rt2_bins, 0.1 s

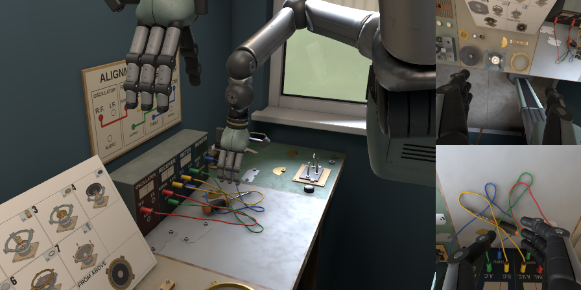R 469 -193 135, 7 0 -100, -6 100 0, 43, tips 0 -31 145, 23 30 146, 0 30 146, -23 30 147. L 402 272 494, 0 0 -100, 0 -100 0, 126, tips 0 76 145, 23 -74 147, 0 -74 147, -23 -74 147. Base. Camera 139 767 622, 34 -87 -37, -93 -36 0

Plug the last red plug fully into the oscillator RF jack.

0 131 128 126 130 127 141 178 128 131 128 128 125 127 128 125 127 128 126 128 128 128 128 128 128 128 0 128 128 128 128 128 128 128 128 128 128 128 128 128 128 128
